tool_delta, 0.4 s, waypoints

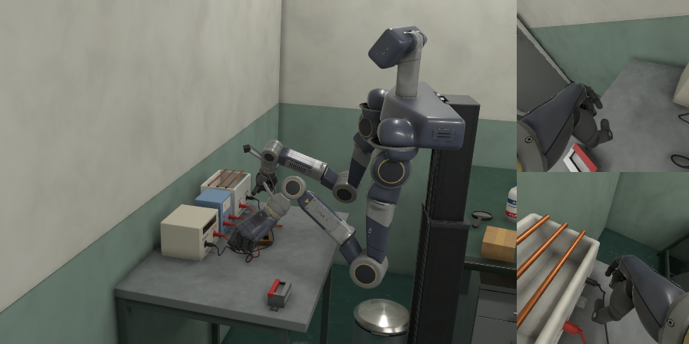R 3 809 2085, -38 92 -8, 27 19 94, 32, tips 15 14 109, 15 80 110, 6 43 74, -10 40 66, -21 39 60. L -32 741 1477, -21 94 27, 78 0 62, 12, tips 17 -28 106, 17 -67 108, 7 -43 74, -10 -40 66, -22 -39 59. Base. Camera 874, 1 32 95, 100 -2 0

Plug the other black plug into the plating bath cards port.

R451454458500495463501t500500500i500501499m500500499r500500500l500500500 L500500500500500500499t500501500i500500500m500500500r500500500l500500499 B500500500
